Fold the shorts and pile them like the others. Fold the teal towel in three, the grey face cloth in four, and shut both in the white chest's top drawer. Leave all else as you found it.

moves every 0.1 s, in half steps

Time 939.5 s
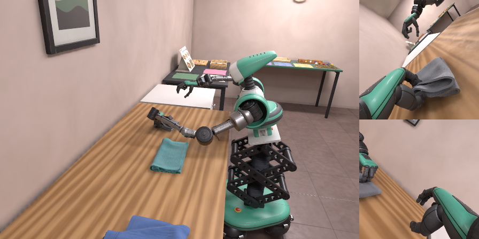C523 R512649722447585494416447492050t515514624i523579625m507579625r490540566l478539560e629631775 L476680653497592538481537409009t514468624i524443626m507443625r490459557l478459551e542665581

L501482506497500503500r500499499l500499499
L504476507493500506500r500499499
L504472507490500508500r499498499
L504470507488498509500
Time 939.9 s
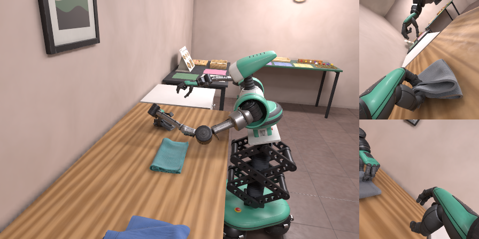C523 R512649723447585494416447492050t515514624i523579625m507579625r490540566l478539560e629631775 L476676654494594534479533408008t514467624i524444625m507443625r490458556l478458551e542663580

L504468507488498509500
L506470509488498509500
L506474509488498509500
L506476509490498508500
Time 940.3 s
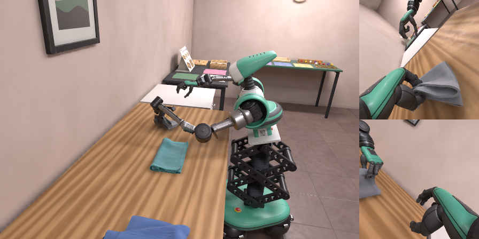C523 R512649723447585494416447492050t515514624i523579625m507579625r490540566l478539560e629631775 L477671655488596526479523405008t514467624i524444625m507444625r489457556l478458551e540660580

L505486505
L502494502
hold
hold
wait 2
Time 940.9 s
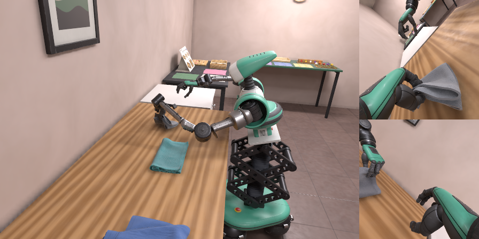C523 R512649723447585494416447492050t515514624i523579625m507579625r490540566l478539560e629631775 L477669656486596524479520404008t514468624i524444625m507444625r489457556l478458551e540659580

L504488507497500505500
L507476513496500509500
L512466518495500513500
L512464516495498513500
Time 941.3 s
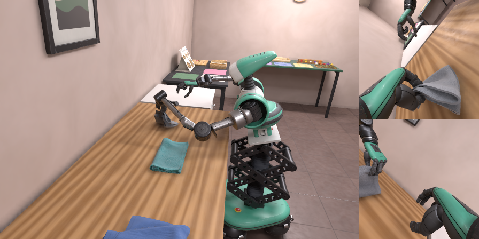C523 R512649723447585494416447492050t515514624i523579625m507579625r490540566l478539560e629631775 L479664659480596521478516404008t514468624i524444625m507444625r489457556l478458551e539658580

L511462514495498513500
L511460512495498513500
L512460508495498515500
L511458504495498515500
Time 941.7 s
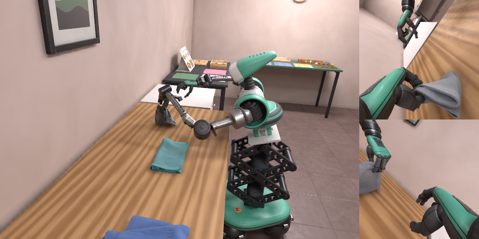C523 R512649723447585494416447492050t515514624i523579625m507579625r490540566l478539560e629631775 L481656660470594517478511403008t514468624i524445625m507444625r489457556l478458551e538655580

L512454499498496517500
L512450497498496517500
L513450495498496517500
L511450495497496515500
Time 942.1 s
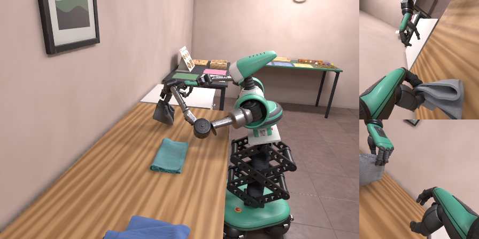C523 R512649722447585494416447492050t515514624i523579625m507579625r490540566l478539560e629631775 L483647660459590514480506402008t514468624i524445625m507444625r489457556l478458551e538652578

L511454495497496515500
L511460494497496515500
L510466488497496513500
L506470480498496509500
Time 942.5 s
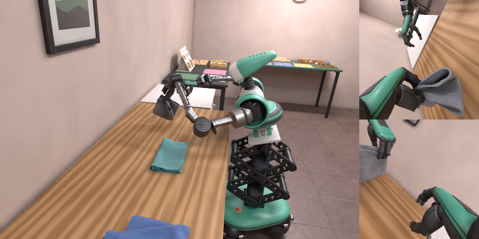C523 R512649723447585494416447492050t515514624i523579625m507579625r490540566l478539560e629631775 L484639658450586511482503402008t514468624i524445625m506444625r489457556l478458551e538649577

L502474473497496505500
L501478467497496505500
L498480462497496505500e506488470
L497484460499496504500
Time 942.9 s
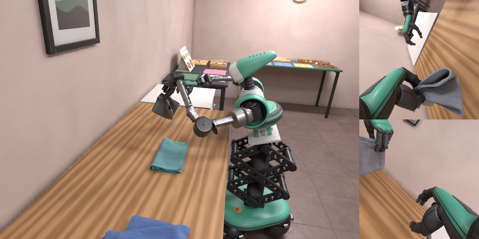C523 R512649723447585494416447492050t515514624i523579625m507579625r490540566l478539560e629631775 L484634651447584508485500401008t514468624i524445625m506444624r489457556l478458551e538647573

L496486456499496504500
L497490460499496504500
L498494474
hold
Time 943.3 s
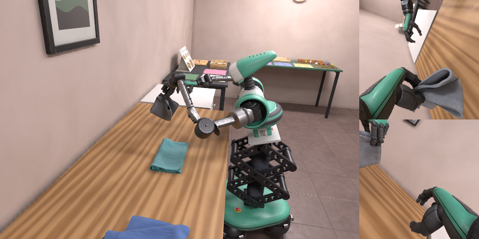C523 R512649722447585494416447492050t515514624i523579625m507579625r490540566l478539560e629631775 L483633644445583507487500401008t514468624i524445625m506444624r489457556l478458551e540647567

hold
hold
hold
hold
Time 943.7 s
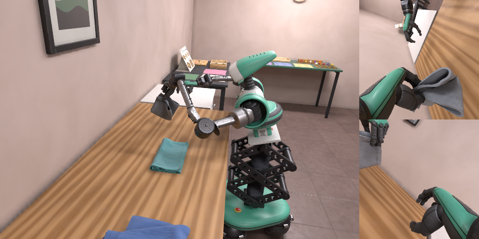C523 R512649723447585494416447492050t515514624i523579625m507579625r490540566l478539560e629631775 L483633644445583507487500401008t514468624i524445625m506445624r489457556l478458551e540647567

hold
hold
hold
hold
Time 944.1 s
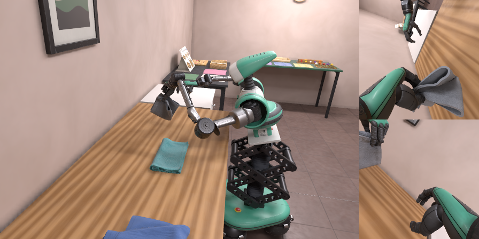C523 R512649723447585494416447492050t515514624i523579625m507579625r490540566l478539560e629631775 L483633644445583507487500401008t514468624i524445625m506445624r489457556l478458551e540647567

hold
hold
hold
hold
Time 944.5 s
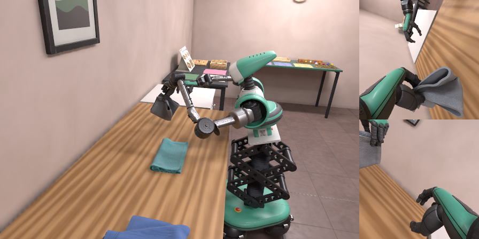C523 R512649722447585494416447492050t515514624i523579625m507579625r490540566l478539560e629631775 L483633644445583507487500401008t514468624i524445625m506445624r489457556l478458551e540647567

hold
hold
hold
hold
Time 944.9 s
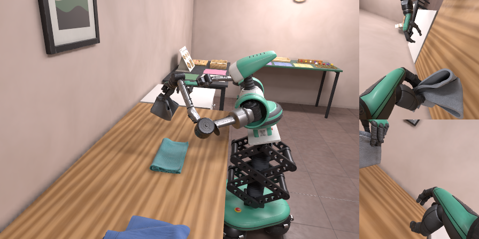C523 R512649722447585494416447492050t515514624i523579625m507579625r490540566l478539560e629631775 L483633644445583507487500401008t514468624i524445625m506445624r489457556l478458551e540647567

hold
hold
hold
B499498500
